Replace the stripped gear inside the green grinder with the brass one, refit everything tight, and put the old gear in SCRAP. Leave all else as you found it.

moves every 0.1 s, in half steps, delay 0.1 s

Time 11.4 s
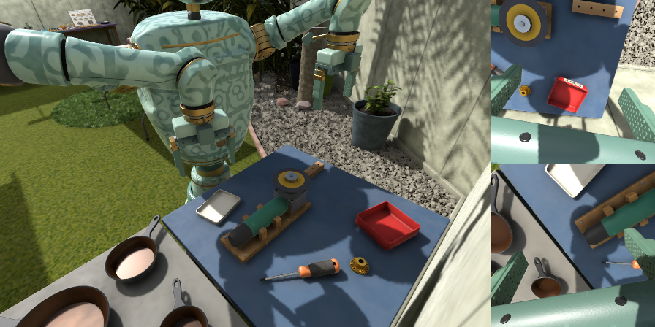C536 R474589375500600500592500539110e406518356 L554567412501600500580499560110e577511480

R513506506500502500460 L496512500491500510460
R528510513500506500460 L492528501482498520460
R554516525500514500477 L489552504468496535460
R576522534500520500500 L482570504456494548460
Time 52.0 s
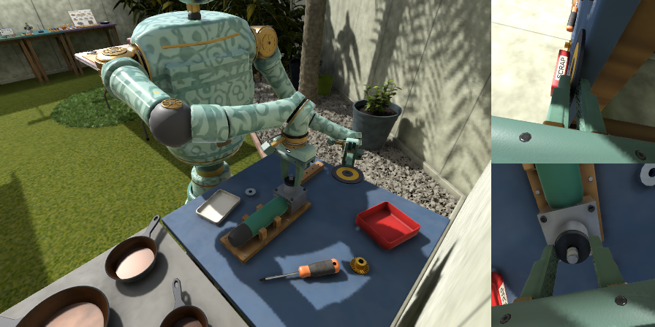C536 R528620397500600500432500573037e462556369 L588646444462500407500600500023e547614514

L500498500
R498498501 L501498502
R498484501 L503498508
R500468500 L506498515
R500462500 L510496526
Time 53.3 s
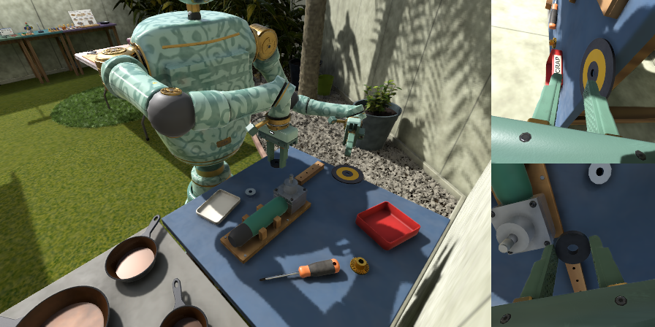C536 R518617415500600500432500573037e462551369 L587632449465534413512594531026e542612529

R486572526e500560513 L461454482571506472516
R494576513e495564510 L454452481568512471500
R497576503 L447452479562518471500e613406482
R498566501499500498500 L446458480552524474500e603416451
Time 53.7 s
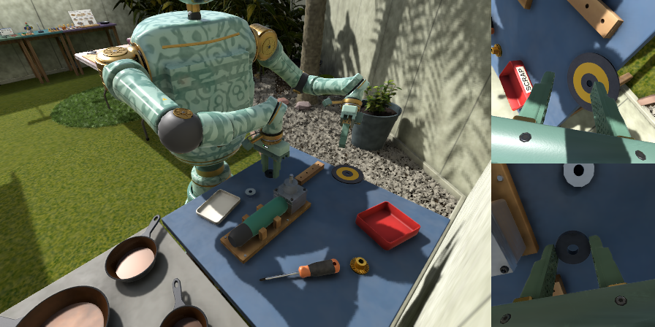C536 R515633420499600500432500573037e463562372 L577622445474579445534561572042e557596539

R498556501 L446458480546528474500e584440422
R500540500 L446458480542530474500e568460400
R500522500 L446454475539534473500e559460382
R499508498 L450458476535532474500e545456381
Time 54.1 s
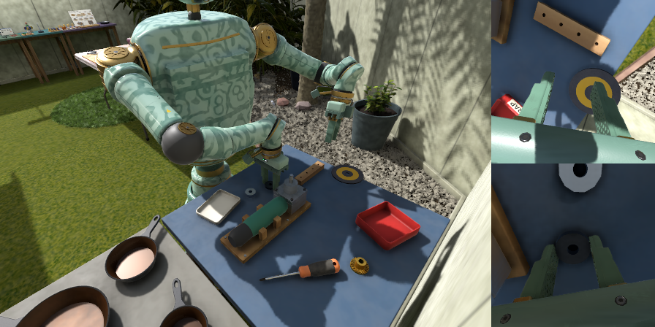C536 R515645420500600500432500573037e462571374 L565613440485597480558525577042e576583523

L459462477527526475500e531454393
R498500501 L470472483519520482500
L487486494510510492500
hold
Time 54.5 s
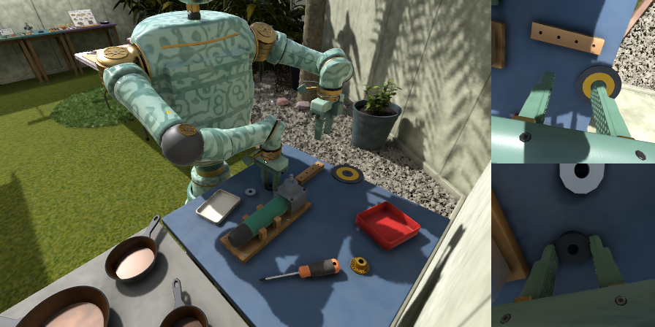C536 R515645420500600500432500573037e462572374 L557606435500600500574500568042e583573501

hold
L498500501
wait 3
R500504500
hold
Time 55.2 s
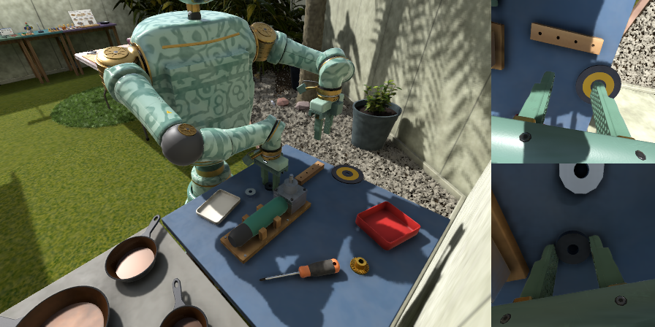C536 R515645420500600500432500573037e462572374 L557606436500600500574500568042e583572499

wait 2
R500502500
R500500500499500498514
hold
R500500500500500500500
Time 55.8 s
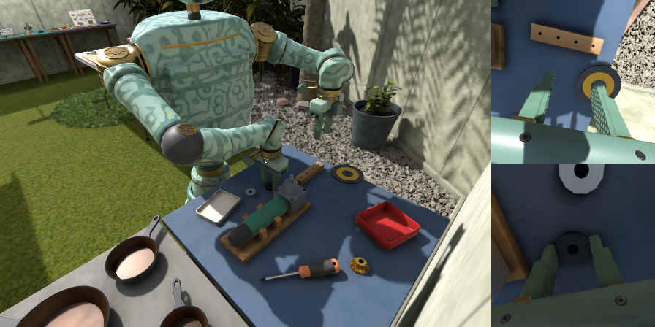C536 R515645420500600500432500573050e462572374 L557606436500600500574500568042e583572499

hold
R499498503
R499488503
R500474500
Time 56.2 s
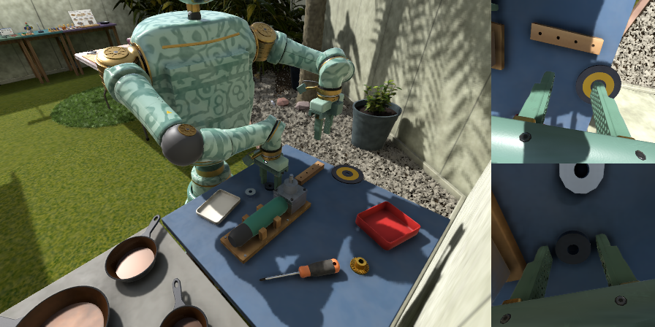C536 R515645421500600500432500573051e462572374 L557606436500600500574500568042e583572499

R499456496
R493442494
R479438484
R466440472
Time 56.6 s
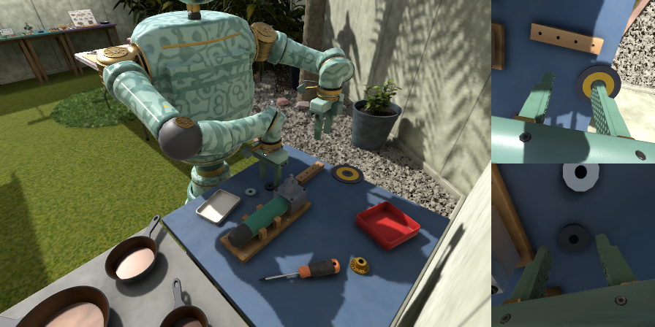C536 R514636420500600500432500573051e462566372 L557606436500600500574500568042e583572499

R453444460
R445448454
R441448451
R441450449
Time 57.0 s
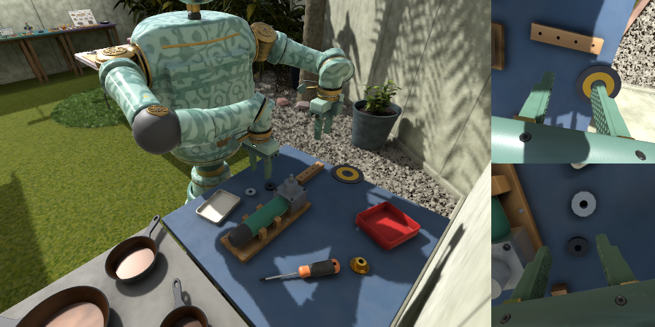C536 R505624412501600500432501573051e453556363 L557606436500600500574500568042e583572499

R441450449
R441450451
R441450451e420468474
R442452453e420472481
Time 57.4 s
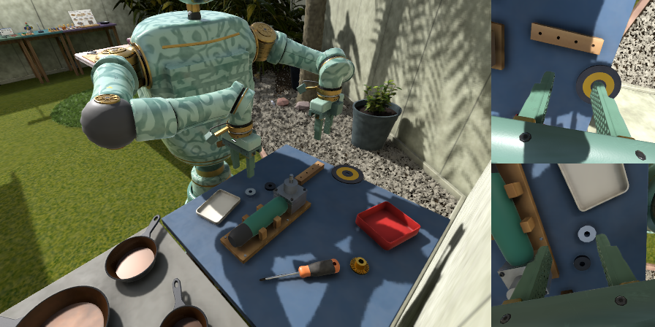C536 R492612401501600500432501573051e437547355 L557606436500600500574500568042e583573499

R454462462
R469474475
R484486487
hold
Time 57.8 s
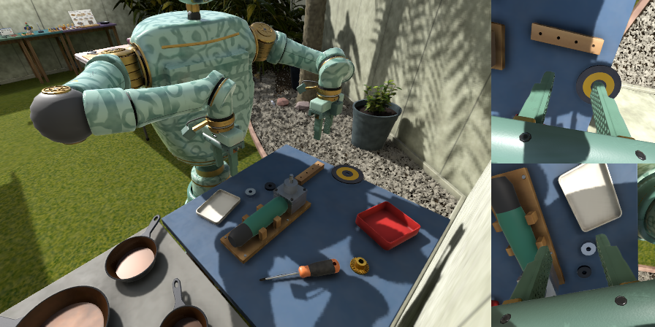C536 R482604393501600500432500573051e422542352 L557606436500600500574500568042e583572499

hold
hold
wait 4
B500499496
B502494484
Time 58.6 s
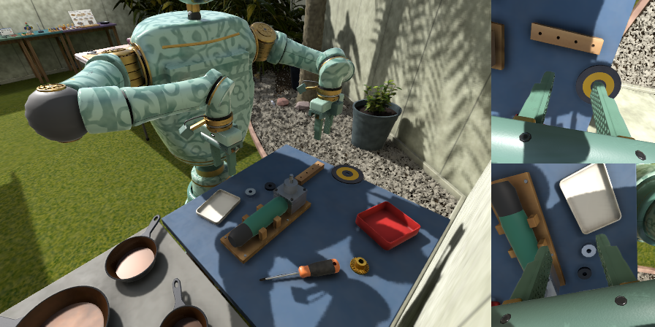C536 R482603392500600500432500573051e421541352 L557606435500600500574500568042e583572499

B503488467
B504483452
B505479441
B505478437
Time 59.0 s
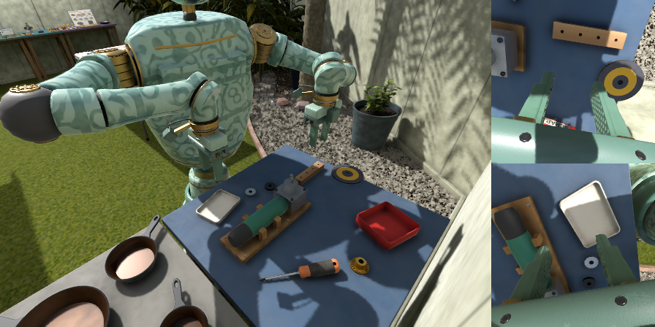C536 R471603386500600500439500579051e407541351 L550606422500600500580500561042e582573484

B505478437
B505479441
B504483452
B503488464
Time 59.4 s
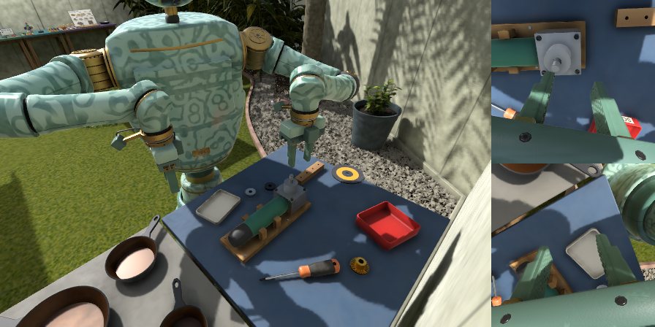C536 R443604376501600500457500590051e372541356 L529606395500600500590500543042e572572446

B501494482
hold
hold
hold
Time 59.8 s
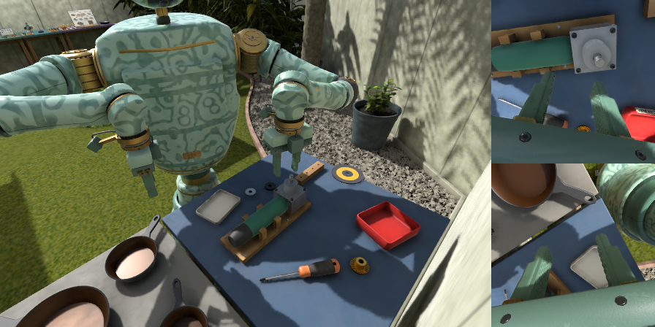C536 R437603375501600500461500592051e367541358 L523606390500600500592500538042e569572441

hold
R498500501
hold
hold
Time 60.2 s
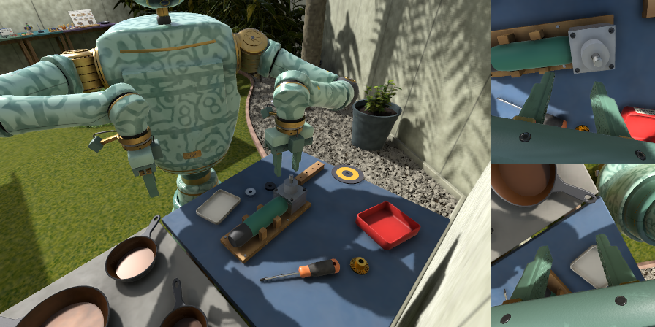C536 R437604375500600500461500592051e367541358 L523606390500600500592500538042e569572441

hold
L499500498500502500500
L500506489500512500500
L502516476500528500500
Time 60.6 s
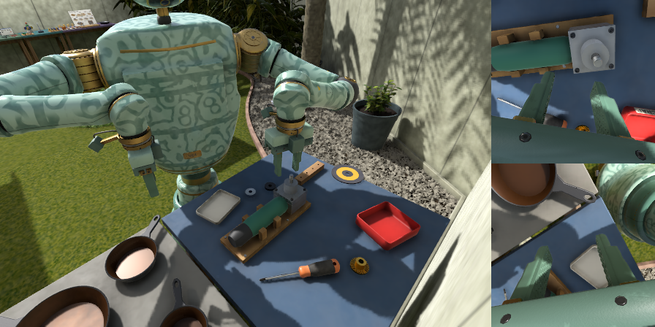C536 R437604375500600500461500592051e367541358 L523606390500600500593500538042e569573441

L505526451500554500500e476528475
L508534429498576501500e467530463
L507536414498590501500e459530453
L507536410497596499500e451530448
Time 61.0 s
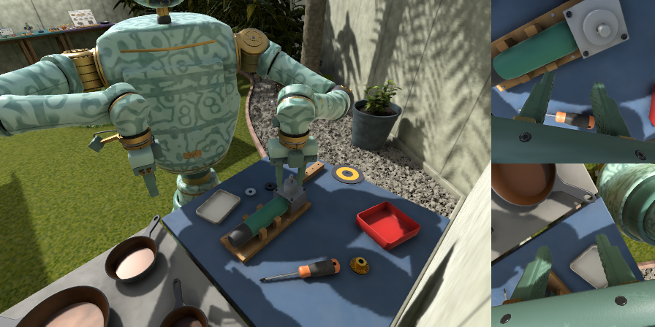C536 R437604375500600500461500592051e367541358 L525613377499600501600501492042e562580433

L510536407496600500500e444530448
L510538407496600500500
L509538405496600500500
L508538412497594499500
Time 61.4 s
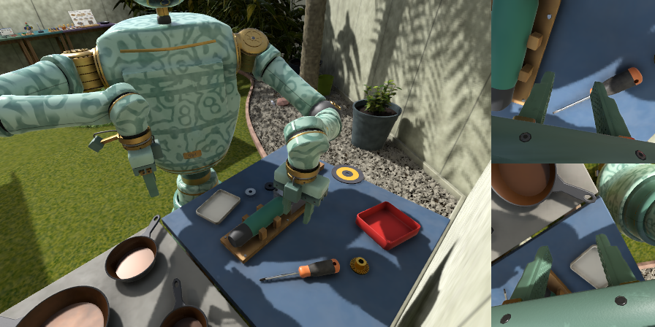C536 R437603375500600500461500592051e367541358 L527620359499600501573501432042e552585423

L506538425497580497500
L504538443495562498500
L503536467496536500500
L501532487496516500500
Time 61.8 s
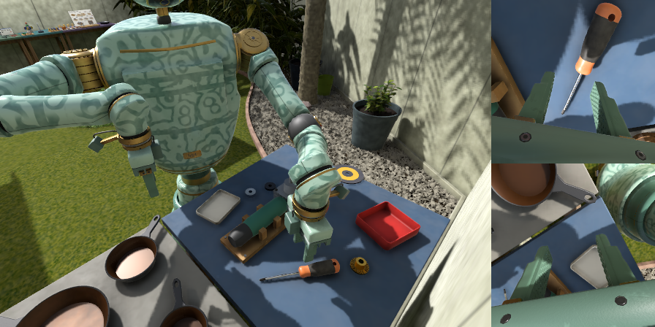C536 R437604375500600500461500592051e367541358 L528629343500600501522501402042e536587413

L502522495
L499512498
L498506501
hold
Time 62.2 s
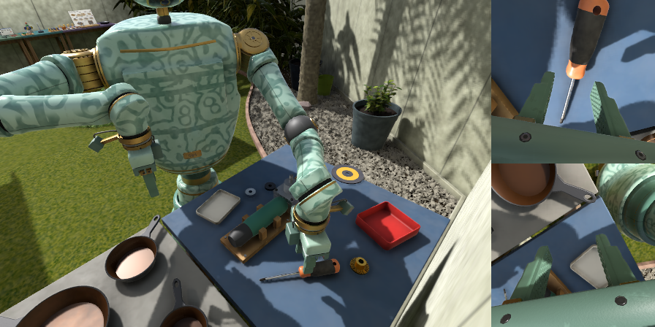C536 R437604375500600500461500592051e367541358 L528634341500600500514500401042e535588412

hold
hold
L504504499
L507512495
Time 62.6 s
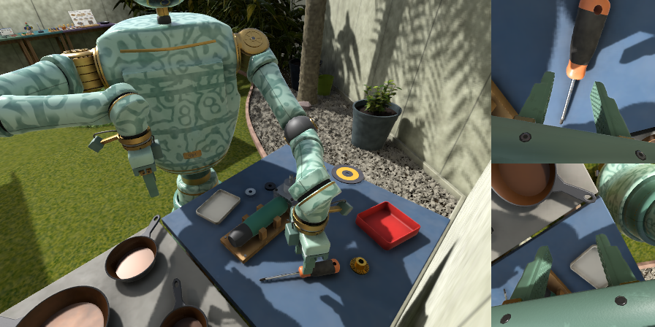C536 R437604375500600500461500592051e367541358 L528635341500600500515500401042e535589413

L505522496
L504532499
L502536499
L500534500
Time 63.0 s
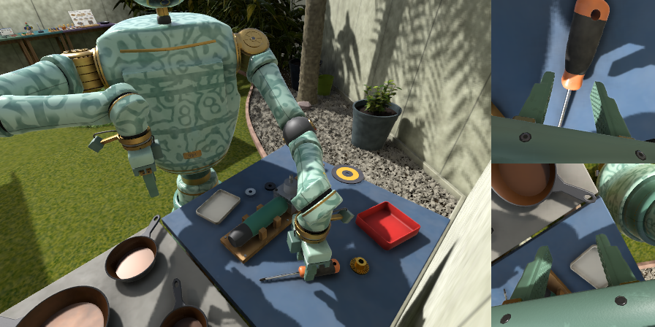C536 R437604375500600500461500592051e367541358 L529641340500600500515500401042e534589412

L501524502
L501514502
hold
hold
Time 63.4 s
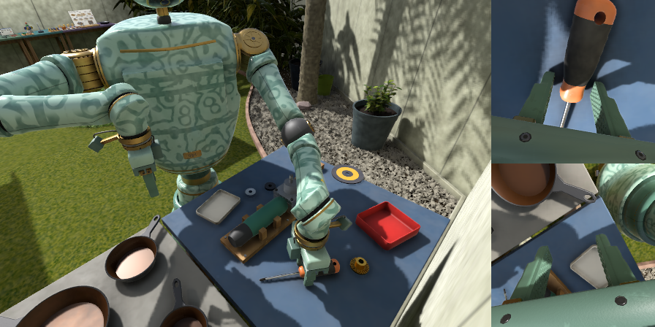C536 R437604375500600500461500592051e367541358 L530646340500600500515500401042e532590413

L498500501500502500460
L500500500500500500460
L500498500500500500473
hold
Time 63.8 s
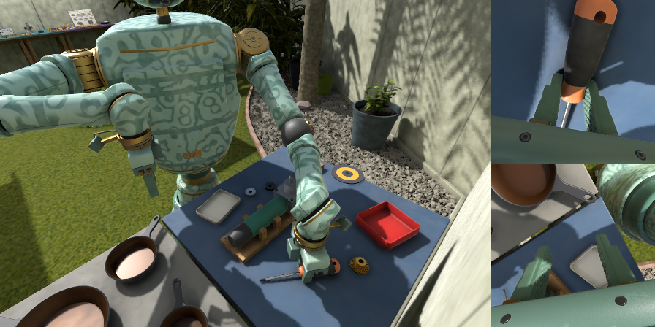C536 R437604375500600500461500592051e367541358 L530646340500600500514500401024e532590413

hold
hold
L498484501
L500468500
L501446502
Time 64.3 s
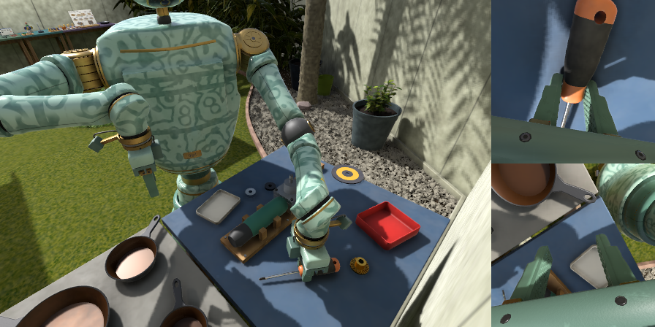C536 R437604375500600500461500592051e367541358 L529644340500600500514500401024e533590413

L499424503
L495414508
L489412517
L485410523e532470499
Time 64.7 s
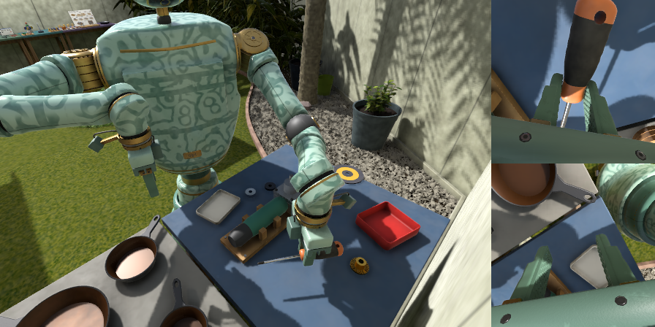C536 R437604375500600500461500592051e367541358 L528627341500600499514499401024e536587412

L481412528e551450500
L483430528e552444502
L489452521e534456500
L493474511503500501500
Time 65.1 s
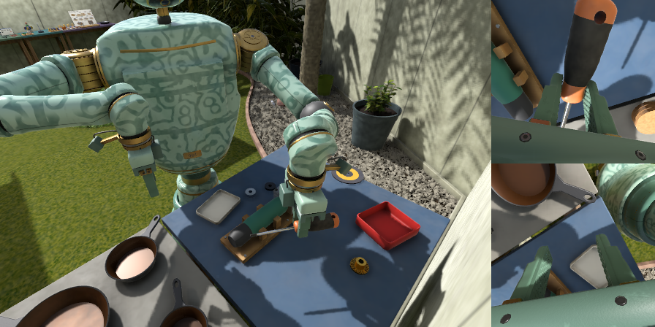C536 R437603375500600500461500592051e367541358 L525611346500600499514499401024e545578413

hold
hold
hold
B500500501
